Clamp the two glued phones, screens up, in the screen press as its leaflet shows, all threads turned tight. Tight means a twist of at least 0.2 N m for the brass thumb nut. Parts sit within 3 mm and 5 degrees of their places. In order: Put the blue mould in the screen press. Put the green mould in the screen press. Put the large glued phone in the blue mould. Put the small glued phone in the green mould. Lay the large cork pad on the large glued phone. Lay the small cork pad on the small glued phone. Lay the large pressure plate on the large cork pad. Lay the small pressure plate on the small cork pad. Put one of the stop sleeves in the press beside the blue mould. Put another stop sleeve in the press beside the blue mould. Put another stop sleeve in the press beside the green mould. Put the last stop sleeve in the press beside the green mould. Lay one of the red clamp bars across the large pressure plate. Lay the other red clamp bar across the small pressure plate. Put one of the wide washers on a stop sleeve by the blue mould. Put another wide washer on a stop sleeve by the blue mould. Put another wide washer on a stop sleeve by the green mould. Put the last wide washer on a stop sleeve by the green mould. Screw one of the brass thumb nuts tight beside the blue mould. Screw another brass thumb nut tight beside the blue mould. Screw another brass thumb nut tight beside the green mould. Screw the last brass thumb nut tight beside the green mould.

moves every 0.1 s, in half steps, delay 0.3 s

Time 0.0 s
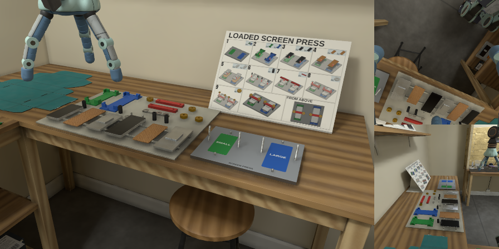C525 R453536381499600500411500545142t500418647i571541647m429541647e382433353

hold
B502498500
B509493501
B518487502
B526480502
B533475502
B540470503
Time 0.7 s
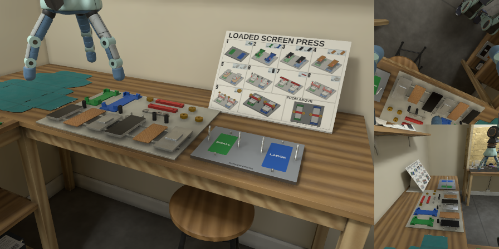C525 R455536382500600500411500545142t500418647i571541647m429541647e384433353

B544468504
B545467504
B546466504
B544466504
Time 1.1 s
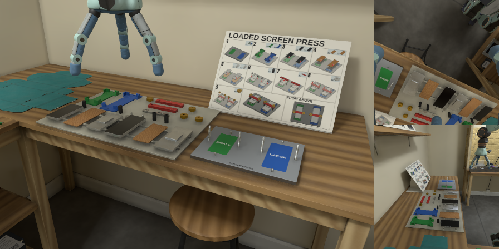C525 R472536392500600500410500544142t500418647i571541647m429541647e399433361

B540469504
B536473503
B531477502
B523483502
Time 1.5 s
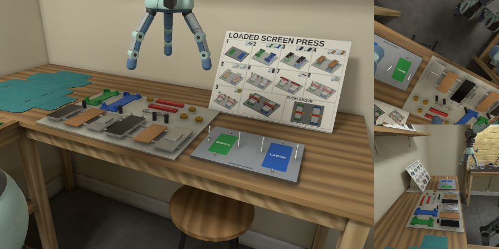C525 R494536405499600500410500543142t500418647i571541647m429541647e421433373

B515489501
B506495501
hold
hold
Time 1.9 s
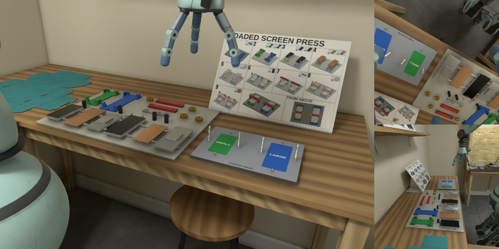C525 R508536413499600499410500543142t500418647i571541647m429541647e436433381

hold
hold
hold
hold
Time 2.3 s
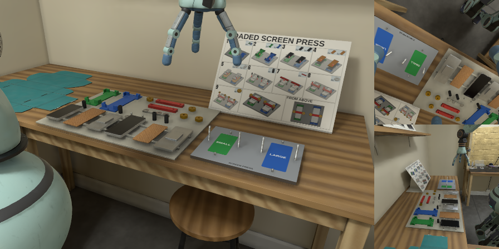C525 R508536412500600500410500543142t500418647i571541647m429541647e438433382

hold
hold
hold
hold
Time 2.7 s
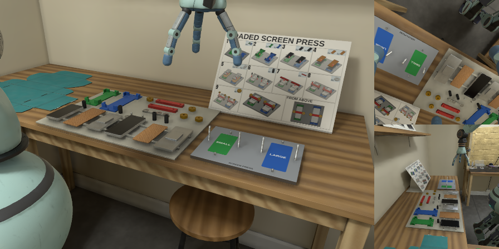C525 R508536413500600500410500543142t500418647i571541647m429541647e438433382

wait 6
R488512524500504500500t500511500i491495500m509495500
R473524549500508500500t500512500i490494500m510494500
R463536571500510500500t500511500i490495500m510495500
R456542584500512500500t500507499i491495499m509495499
R453544589502512501500t500506500i491495500m509495500
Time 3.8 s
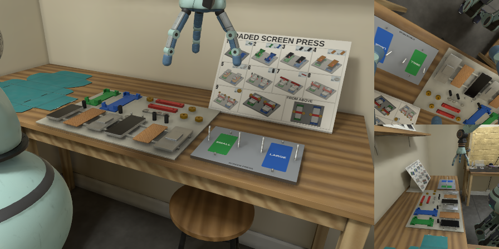C525 R507537414500600500410500544142t500420647i569540647m431540647e438433382

R453544589502510501500t500505500i491494500m509494500
R452544591502510501500t500506500i490494500m510494500
R450546592502510501500t500507500i490494500m510494500
R453546589503510499500t500508500i490494500m510495500
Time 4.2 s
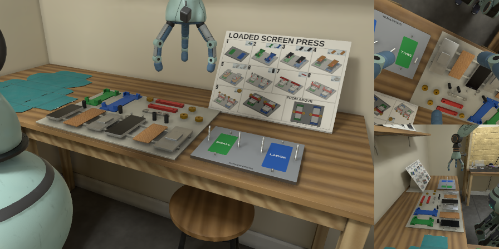C525 R498545432500600499414500551115t500433647i556532647m444532647e440436389

R453546589503510499500t500508500i490494499m510494499
R452546591502510501500t500508500i490494495m510494495
R452544591502510501500t500508500i491495493m509495493
R453544589502512501500t500509500
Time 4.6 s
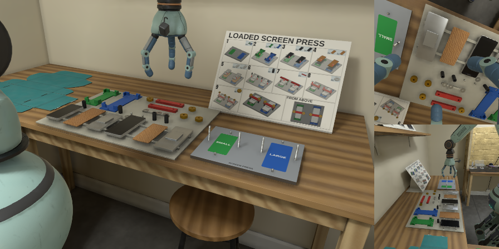C525 R488555451500600499418500557092t500441647i545526647m455526647e443440400

R453544589502512501500t500511496
R453546589503510499500t500510494i500500499m500500499
R452546591503510499500t500507499i491495496m509494496
R452544591502510501500t500501499i500500499m500500499
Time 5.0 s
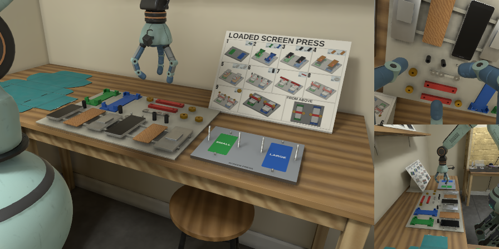C525 R478565471500600499423500564068t500451647i533519641m467519641e444448413

R453544589502510501500t500502497i501501500m499500500
R453546589502510501500
R453546589503510499500
R454546587501510498500t500500499
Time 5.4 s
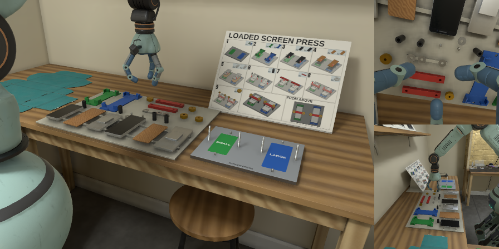C525 R468575491500600499428500570054t500461644i529516638m471516638e443459427

R454546587500510500500
R456544584502510501500
R461540577503510499500
R468532560503512499500
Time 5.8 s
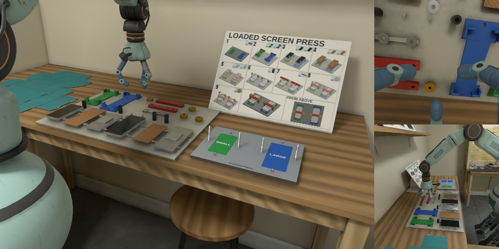C525 R458585510500600499434501575059t500462639i533519639m467518639e439474441

R475524546502510501500
R487512525502506501500
hold
hold
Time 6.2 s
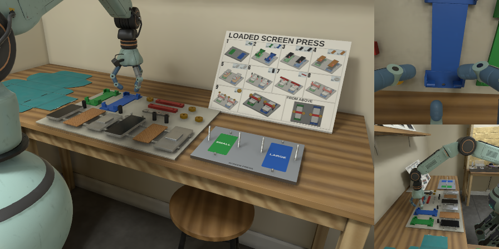C525 R449593527500600499440501580060t500462640i533519639m467518639e435492451

hold
R503520499
R506542499
R504548498
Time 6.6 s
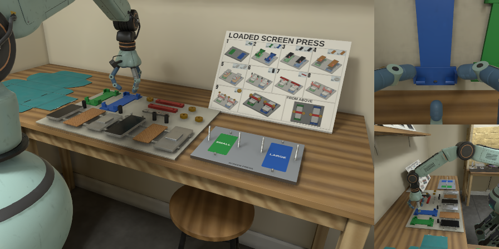C525 R448595530500600500443500582060t500462640i533519639m467518639e434497452

R502540501
R500522500
hold
Rt500504497i495497494m504498494
